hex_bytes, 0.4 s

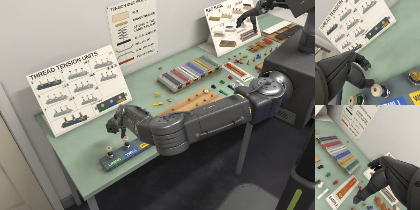R 418 642 1304, 0 100 0, -72 0 69, 81, tips 13 -10 103, 18 89 104, 3 90 105, -11 90 102, -24 88 86. L -195 849 809, 0 100 -1, 72 0 -69, 30, tips 8 -18 104, 20 -61 106, 6 -61 105, -9 -34 55, -18 -32 50. Base. Camera 933, -3 65 76, 100 4 0

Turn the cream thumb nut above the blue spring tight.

7FA7F57FD8008008000008008008008008008008008008008008008008008008007B493A7FC8068127519FC82980F800800800800800800800800800800800800800800800800
